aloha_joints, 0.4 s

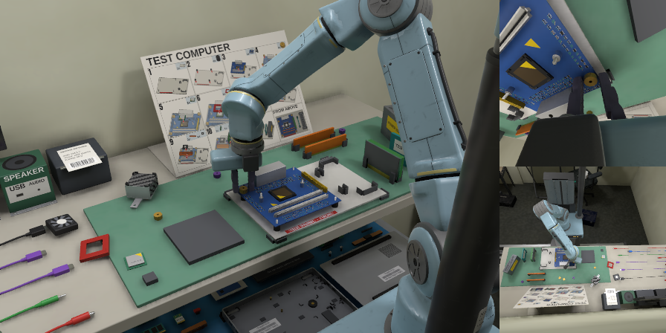R joints 25 36 49 113 -52 56 -128, 510 81 52, 0 0 -100, 39 92 0, 22. Torso joints 464. Base. Camera -257 564 625, 73 -46 -50, -55 -84 -2
[0.441, 0.629, 0.854, 1.972, -0.901, 0.970, -2.229, 0.31, 0.464, 0.000, 0.000, 0.000]

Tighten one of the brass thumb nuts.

[0.473, 0.665, 0.915, 1.955, -0.965, 1.013, -2.560, 0.16, 0.464, 0.000, 0.000, 0.000]
